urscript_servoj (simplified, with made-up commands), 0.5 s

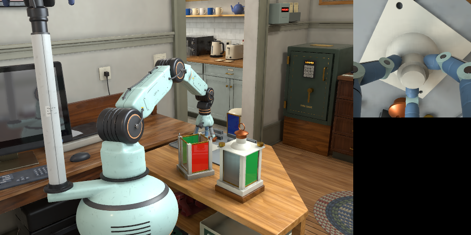R joints 41 58 60 6 55 -76, 470 -435 47, 0 0 -100, 85 53 0, 30, tips 0 -22 145, 20 12 146, -20 12 146. Torso joints 272. Base. Camera -1111 24 693, 94 -19 -30, -20 -98 -3
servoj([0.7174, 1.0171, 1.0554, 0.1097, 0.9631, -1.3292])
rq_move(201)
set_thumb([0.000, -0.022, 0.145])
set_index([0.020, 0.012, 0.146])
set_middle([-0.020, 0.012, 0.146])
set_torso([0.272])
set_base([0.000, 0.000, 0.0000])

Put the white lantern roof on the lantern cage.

servoj([0.7204, 0.9803, 1.0675, 0.1071, 0.9875, -1.3112])
rq_move(227)
set_thumb([0.000, 0.011, 0.124])
set_index([-0.020, -0.012, 0.111])
set_middle([0.021, -0.012, 0.110])
